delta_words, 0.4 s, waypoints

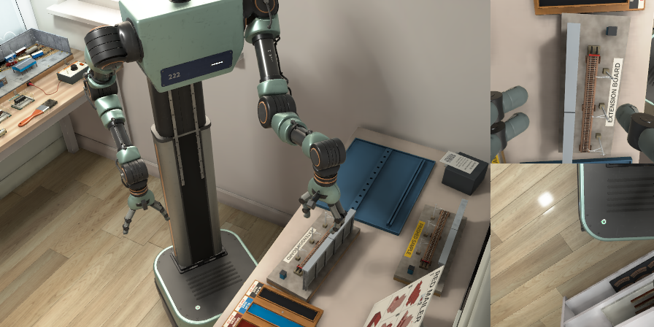R -399 1370 1344, 0 100 0, 88 0 47, 126, tips 0 -75 146, 12 74 147, -12 74 147. L 165 1100 1071, -2 100 0, -81 -2 59, 69, tips 0 44 146, 12 -43 147, -12 -42 146. Base. Camera 2139, -3 64 77, 100 4 0

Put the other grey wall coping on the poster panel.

done
